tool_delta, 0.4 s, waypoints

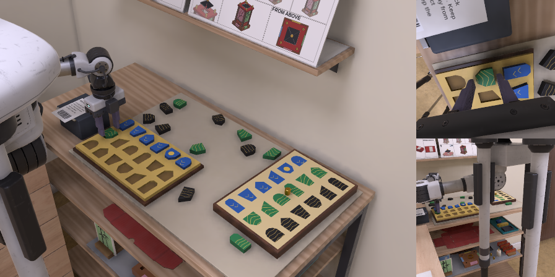R -293 865 1183, 0 100 0, 70 0 72, 44. Base. Camera 1722, 0 61 79, 100 -1 0

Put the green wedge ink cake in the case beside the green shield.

R380586494500500445500 B500500500
